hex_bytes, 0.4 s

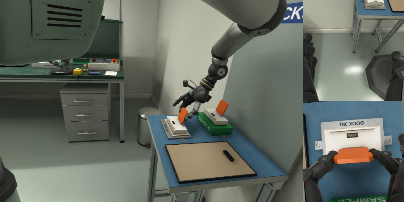R 171 346 680, -50 86 -7, -17 -2 99, 50, tips 0 -35 144, 23 78 145, 0 33 145, -23 78 145. L -404 162 791, 83 55 6, 7 0 -100, 126, tips 0 76 145, 23 -74 147, 0 -74 147, -23 -74 147. Base. Camera 425, 3 40 92, 100 -7 0

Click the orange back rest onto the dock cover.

819807768800800800B778008008008008008008008008008008008008007FC803800800800000800800800800800800800800800800800800800800800
